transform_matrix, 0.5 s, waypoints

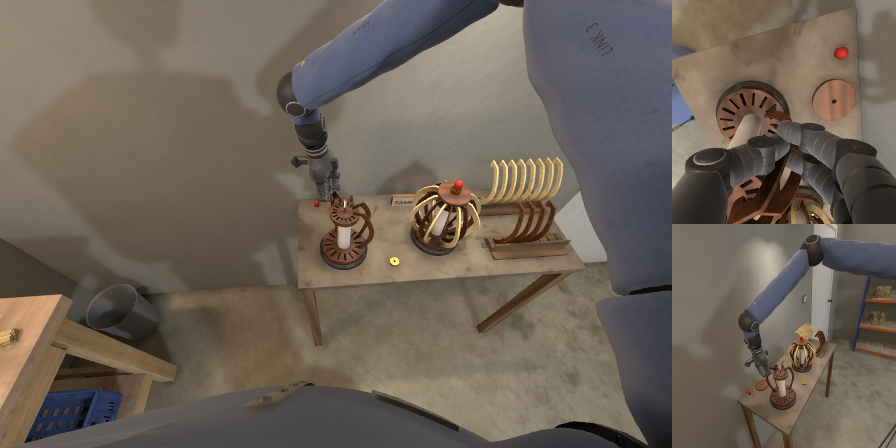R 737 112 205, 3 -17 -99, 99 -10 5, 0, tips 0 -6 174, 15 2 175, -15 7 177. Base. Head 8 53. Camera 132 8 869, 60 8 -80, 14 -99 0
matrix: 0.109 0.994 0.029 0.737 0.980 -0.102 -0.170 0.112 -0.166 0.047 -0.985 0.205; gripper: 0.000; thumb: 0.000 -0.006 0.174; index: 0.015 0.002 0.175; middle: -0.015 0.007 0.177
base: 0.000 0.000 0.000
head: 0.136 0.921

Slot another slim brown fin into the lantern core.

matrix: 0.087 0.996 0.031 0.738 0.982 -0.081 -0.168 0.114 -0.165 0.045 -0.985 0.197; thumb: 0.000 0.016 0.162; index: 0.015 -0.015 0.165; middle: -0.015 -0.017 0.163
